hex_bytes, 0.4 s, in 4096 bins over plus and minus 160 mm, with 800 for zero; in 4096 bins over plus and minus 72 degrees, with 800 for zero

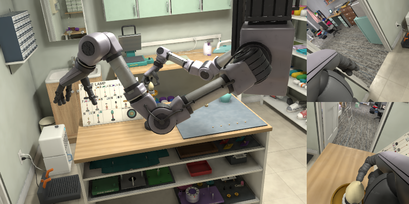R -63 622 1630, 4 93 -37, -100 5 2, 24, tips 16 20 108, 23 73 110, 5 44 74, -11 40 66, -27 38 59. L -285 366 879, 0 100 0, 94 0 -34, 96, tips 15 12 123, 26 -105 124, 5 -106 125, -16 -106 122, -40 -102 103. Base. Camera 901, -3 41 91, 100 8 0

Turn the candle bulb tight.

8138038348C87EA602C1D800800800800800800800800800800800800800800800800800800800800800000800800800800800800800800800800800800800800800800800800
